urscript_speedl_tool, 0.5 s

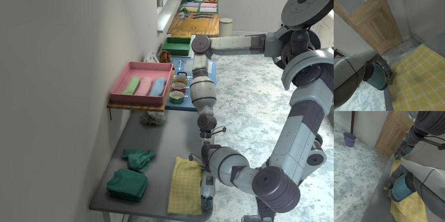R 206 1133 1131, -1 100 -3, -18 -3 -98, 1, tips 22 49 151, 29 71 153, 6 71 153. L 171 1133 892, 0 100 3, 7 -3 100, 3, tips 22 -51 151, 29 -76 153, 6 -73 153. Base. Camera 1892, -1 56 83, 100 1 0

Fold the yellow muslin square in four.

speedl(in_tool([0.000, 0.000, 0.000, 0.00, 0.00, 0.00]), a=5) # right
rq_move(255) # right
set_thumb([0.000, 0.000, 0.000]) # right
set_index([0.000, 0.000, 0.000]) # right
set_middle([0.000, 0.000, 0.000]) # right
speedl(in_tool([0.000, 0.005, 0.000, 0.00, 0.00, 0.00]), a=5) # left
rq_move(255) # left
set_thumb([0.001, -0.018, -0.001]) # left
set_index([0.000, 0.017, -0.001]) # left
set_middle([0.000, 0.019, 0.000]) # left
set_base([0.000, 0.000, 0.000])
